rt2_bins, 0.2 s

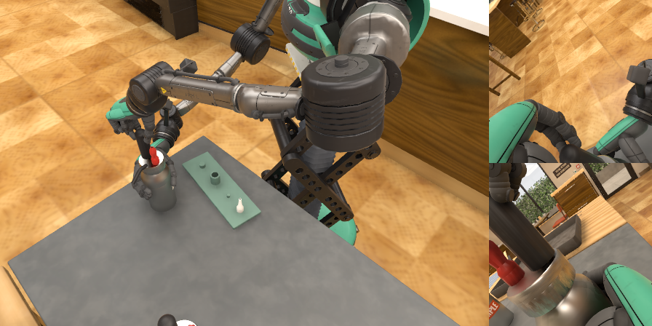R 460 200 92, -29 92 -26, 95 30 1, 48, tips 16 14 123, 21 76 125, 5 77 125, -12 82 121, -26 87 108. L 474 169 239, 1 1 -100, -67 74 0, 17, tips 16 -32 123, 23 -64 125, 5 -64 124, -10 -43 56, -22 -42 51. Base. Camera 355 781 794, -12 -66 -74, -98 18 1

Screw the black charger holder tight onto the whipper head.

0 128 128 128 128 128 128 167 128 128 128 128 128 128 128 128 128 128 128 128 128 128 128 128 128 127 128 128 71 249 128 128 128 128 128 128 128 128 128 128 128 128 128 128 128 128 128 128
